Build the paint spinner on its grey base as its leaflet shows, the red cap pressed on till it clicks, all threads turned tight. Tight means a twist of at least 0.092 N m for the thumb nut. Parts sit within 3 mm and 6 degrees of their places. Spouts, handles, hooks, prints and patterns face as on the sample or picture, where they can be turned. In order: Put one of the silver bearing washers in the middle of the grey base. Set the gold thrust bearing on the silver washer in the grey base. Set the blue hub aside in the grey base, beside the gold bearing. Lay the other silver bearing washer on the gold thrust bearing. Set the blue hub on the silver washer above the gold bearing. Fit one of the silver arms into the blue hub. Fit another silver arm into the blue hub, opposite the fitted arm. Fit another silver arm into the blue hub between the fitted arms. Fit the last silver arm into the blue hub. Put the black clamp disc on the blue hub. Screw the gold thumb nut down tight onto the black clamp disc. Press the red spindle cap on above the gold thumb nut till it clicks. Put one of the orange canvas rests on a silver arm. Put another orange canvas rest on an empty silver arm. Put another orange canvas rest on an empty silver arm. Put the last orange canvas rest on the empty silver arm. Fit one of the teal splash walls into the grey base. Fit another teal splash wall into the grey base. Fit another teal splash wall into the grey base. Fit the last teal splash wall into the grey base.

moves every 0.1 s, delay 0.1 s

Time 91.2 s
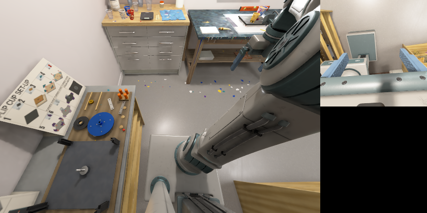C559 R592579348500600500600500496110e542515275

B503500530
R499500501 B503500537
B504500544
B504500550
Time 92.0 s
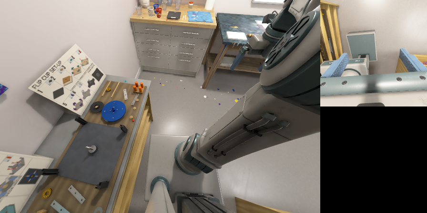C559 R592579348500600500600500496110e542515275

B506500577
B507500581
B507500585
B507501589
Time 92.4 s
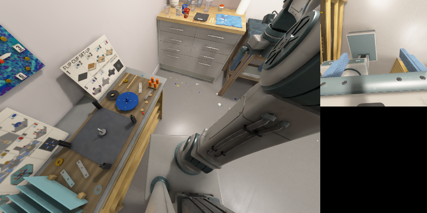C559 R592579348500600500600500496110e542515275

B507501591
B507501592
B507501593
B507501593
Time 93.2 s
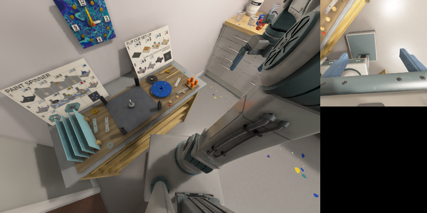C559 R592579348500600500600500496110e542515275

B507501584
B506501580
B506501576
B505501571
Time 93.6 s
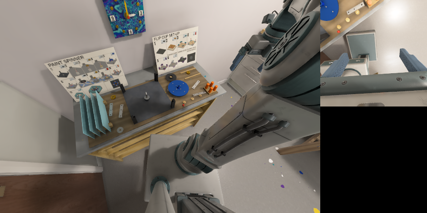C559 R592579348500600500600500496110e542515275

B505501566
B505501559
B504500553
B504500546
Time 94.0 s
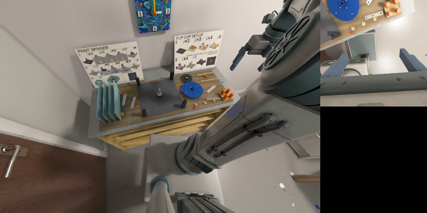C559 R592579348500600500600500496110e542515275

B503500540
B503500534
R501500500 B501500526
B501500518
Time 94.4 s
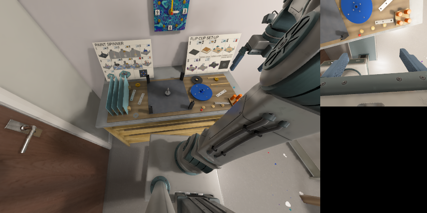C559 R592579348500600500600500496110e542515275

B500500510
R501500500
hold
hold
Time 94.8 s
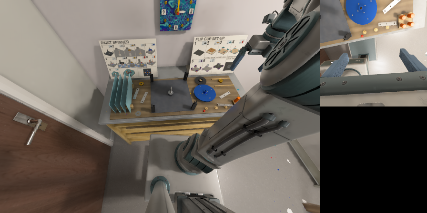C559 R592579347500600500600500496110e542515275

hold
R493501499500499500460
R484503498500498500460
R470509497500497500460
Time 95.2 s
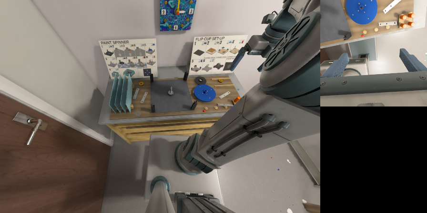C559 R590579347500600500600500496110e541515275

R460517496500496500500
R453523496500495501500
R450525495500495501469
R448526495500494500500
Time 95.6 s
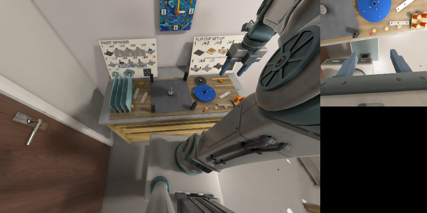C559 R574586346500600500600500502057e537514268

R448526494500494500500
R448525494500494500500
R449525495500495501500
R449525495500495500500
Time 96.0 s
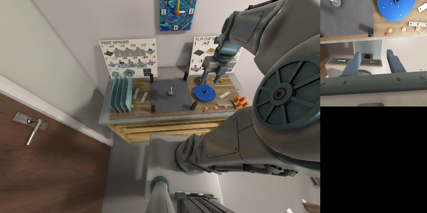C559 R554597344500600500599500510055e533515262

R449526495500495500500
R449525495500494500500
R449525495500494501500
R448525495500494501500
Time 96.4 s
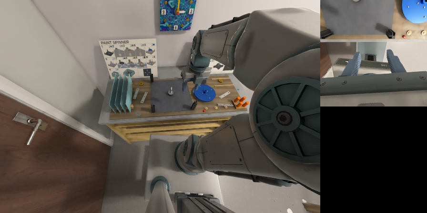C559 R533607342501600500598499518055e532515260

R448526495500495501500
R448526495500495501500
R449525496500494501500
R449525495500494500500
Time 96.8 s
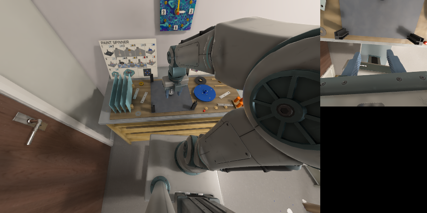C559 R512617340500600500597500525055e532515265

R449525495500494500500
R449525495500494501500
R449526496500494501500
R450527496500495500500
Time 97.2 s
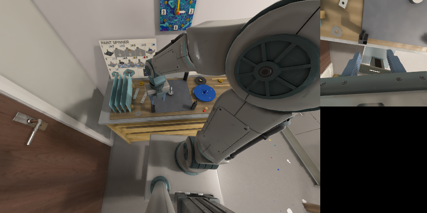C559 R492627337500600500594500533055e532515278

R450529496500495500500
R453531495500495501500
R456532496500495501500
R464530497500496501500
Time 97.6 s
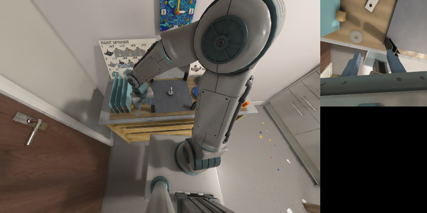C559 R472640335501600499592500539055e526520297

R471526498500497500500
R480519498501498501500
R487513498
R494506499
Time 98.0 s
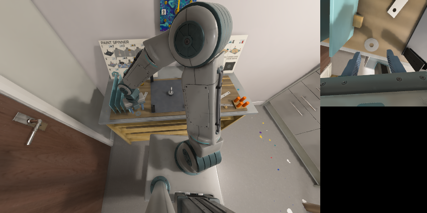C559 R461649334500600500590500543055e517526309

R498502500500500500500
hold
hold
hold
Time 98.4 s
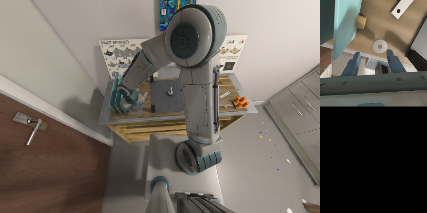C559 R460650334500600500590500543055e515527310

R504499502500503500500
R507500504500507500500
R511503506500511500500
R512506507500512500500
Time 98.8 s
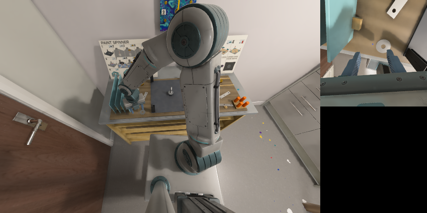C559 R462650335500600500593500538055e516527310

R511508506500510500500
R508507504500507500500
R504505502500504500500
hold
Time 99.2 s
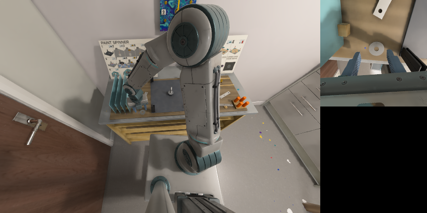C559 R466653338500600500597500526055e516527310

R500500500
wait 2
R501503500500504500500e501502504
R503506501500508500500
R504511501500511500500
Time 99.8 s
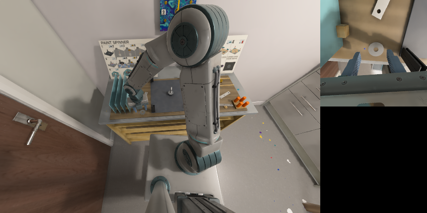C559 R466654338500600500597500524055e516527311

R504514501500510500500
R502516500500506500500
R501516500
R501510500500501500500
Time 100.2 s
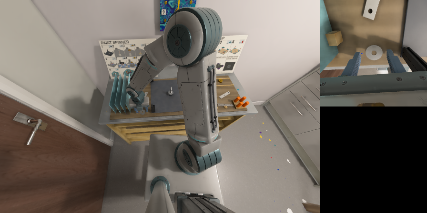C559 R467659338500600500599500511055e514529313

hold
hold
R500501500500500500476
hold
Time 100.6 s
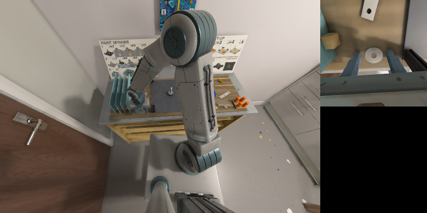C559 R467661338500600500599500510055e512530314

hold
hold
R501500500499500500493
R501492500499500500504
R501482500
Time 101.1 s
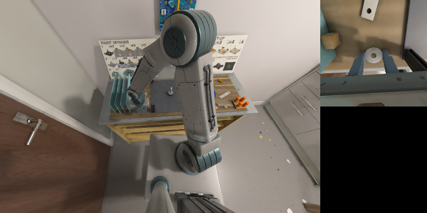C559 R467661338500600500599500510037e513530314

R502469501
R505462504
R511455509
R518451514
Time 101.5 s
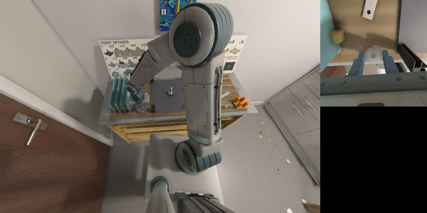C559 R468651339500600499600500510037e518526309

R529457522
R538468528
R545482534
R548491536
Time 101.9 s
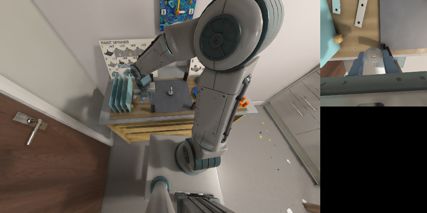C559 R479634347500600499599500510037e528520299

R549496537
R548498537501500500500
R548500536
R547503535
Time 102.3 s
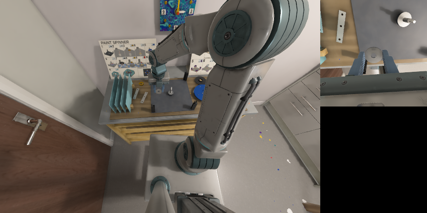C559 R498631361499600499599501510037e534520300

R541508531
R533511525
R521513516
R512513508
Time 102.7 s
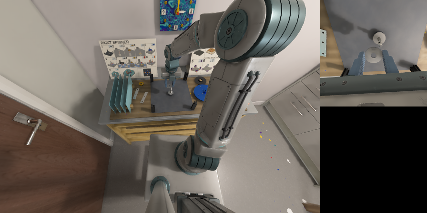C559 R514634374499600500599501510037e539523307

R504508503
hold
hold
hold
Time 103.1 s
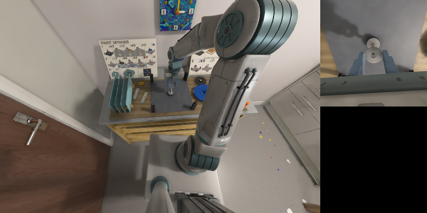C559 R517637376500600500599500510037e540524310

hold
R499508500
R499515500
R500519500
R500516500
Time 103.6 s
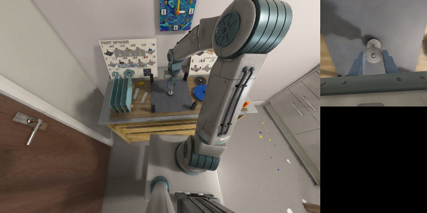C559 R517641376500600500599500510037e540525312

R500513499501500500500
R500509500
R500505500
R500502500
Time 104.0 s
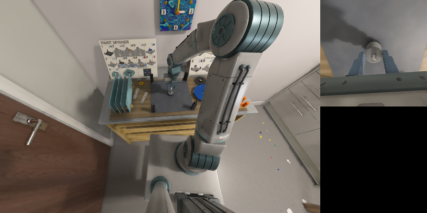C559 R517646376500600501599500510037e540527315

hold
hold
R500509500
R500518500
R500522500
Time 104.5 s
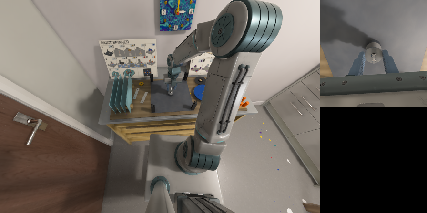C559 R517647376500600501599500510037e540527316

R500517500e504508512
R500510500e504505507
Re502502503
hold
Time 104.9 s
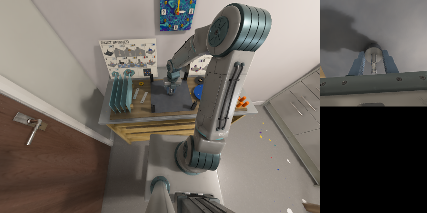C559 R517654376500600500599500510037e541530320

hold
R500500500500500500517
hold
hold
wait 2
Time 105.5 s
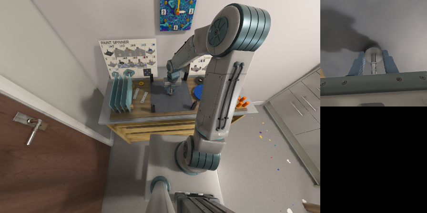C559 R517654376500600501599500510038e540530320

hold
R500496500
R500488500
R499477501499500500500
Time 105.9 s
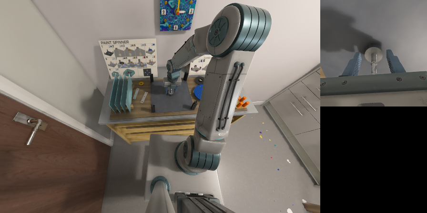C559 R517653376500600501599500510054e540530320

R498469501
R492463504
R484459508
R471464513
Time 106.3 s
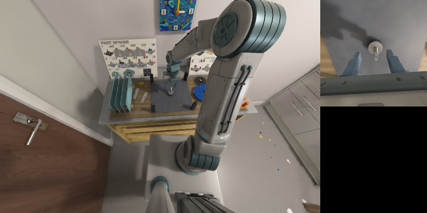C559 R515640377500600500599500510054e540527314

R460475519
R452489523
R450496525
R449500524
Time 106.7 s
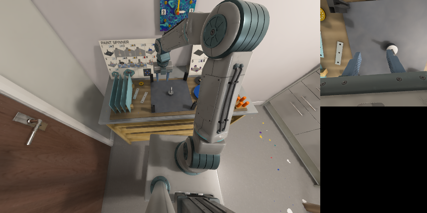C559 R499632385500600499599500510054e535528316

R449501524
R449503524
R450506525
R453513523
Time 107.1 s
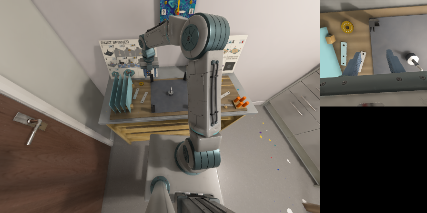C559 R479632394500600499599500510054e526536327

R458522520
R467529516
R477531511
R486527507
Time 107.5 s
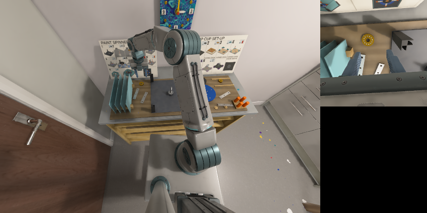C559 R463641402501600499599499510054e514548337

R492520504
R496512502
hold
hold
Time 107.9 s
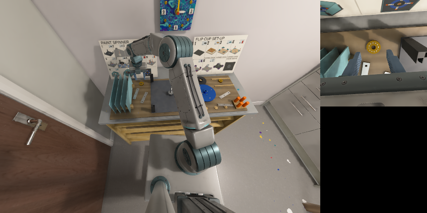C559 R460649403500600500599500510054e510554340

hold
hold
R500509500
R500519499
R500526499e500511508
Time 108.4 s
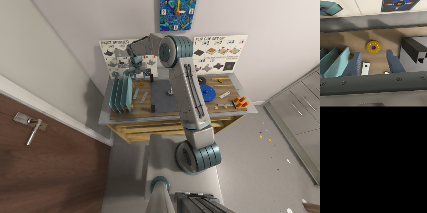C559 R460649403500600500599500510054e510555341

R500524500
R500519500
R500515500
R500508500
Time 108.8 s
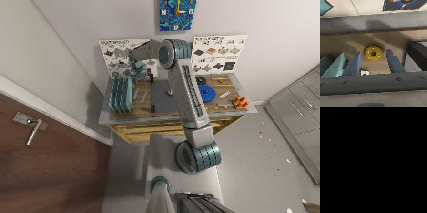C559 R460659403500600500599500510054e510559344

R500503500
hold
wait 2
R500500500500500500477
hold
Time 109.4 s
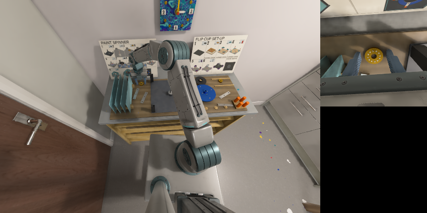C559 R459661403500600500599500510054e509560344

hold
hold
R501498500
R501492500500500500494
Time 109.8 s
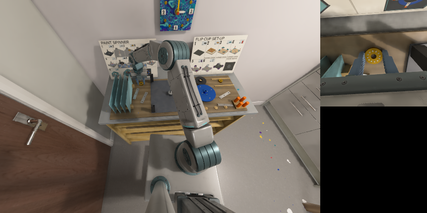C559 R459661403500600500599500510036e509560344

R503483499
R508471496
R516462492
R525458488
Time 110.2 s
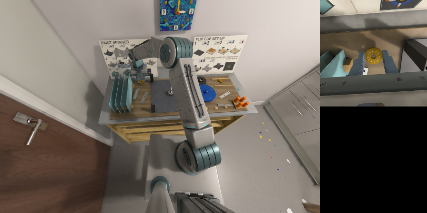C559 R462653402500600500599500510036e511556342

R532460485
R539469482
R544478479
R547488477
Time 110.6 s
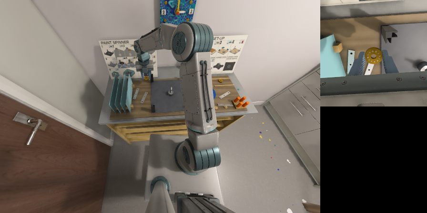C559 R475639396500600500599500510036e520543333

R549494477
R550498477
R550498477
R548498477
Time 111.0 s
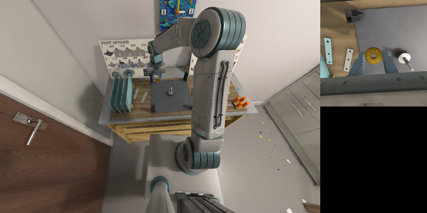C559 R494637387500600500599500510036e531532323

R546499478e521486477
R540501482
R533502485
R523502489
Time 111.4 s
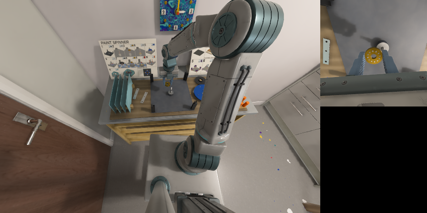C559 R512636379500600500599500510036e539526314

R515502492
R507502497
hold
R500500500
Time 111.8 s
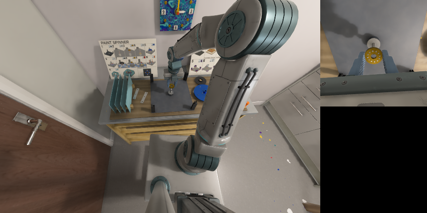C559 R517637376500600500599500510036e541525310

hold
hold
R500508500
R500515500
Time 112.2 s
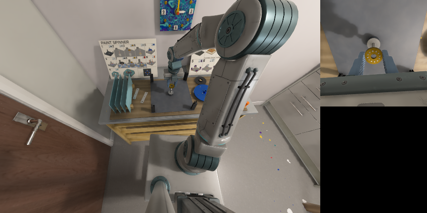C559 R517637376500600500599500510036e541525310

R500518500
R500516500
R500514500
R500513500
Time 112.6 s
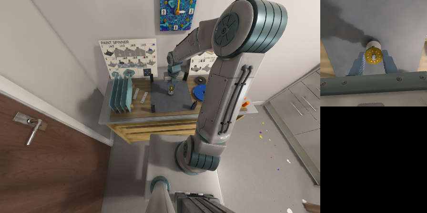C559 R517644376500600500599500510036e541527314

R500516500
R500519500
R500518500
R500513500501500500500
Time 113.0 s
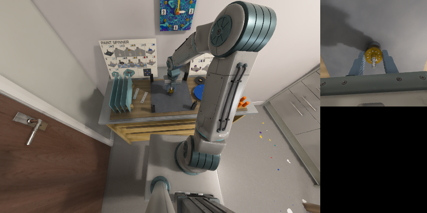C559 R517651376500600500599500510036e541529318

R500507500
hold
hold
hold
R500500500500500500518
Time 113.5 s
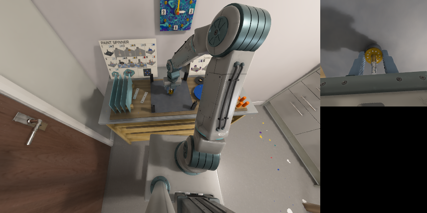C559 R517654376500600500599500510036e540530320

hold
hold
hold
R501495500
R501486500
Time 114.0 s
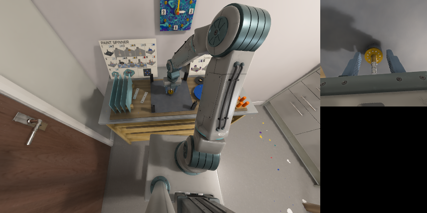C559 R517654376500600500599500510054e540530320

R502476500
R503468500
R511463500
R523460500
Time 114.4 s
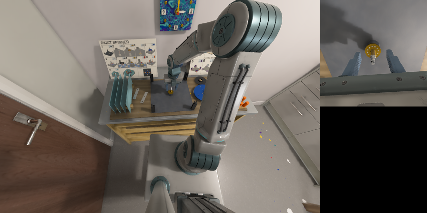C559 R518645376500600500599500510054e541527315

R538466500
R549480500
R556493500499500500500
R559501500
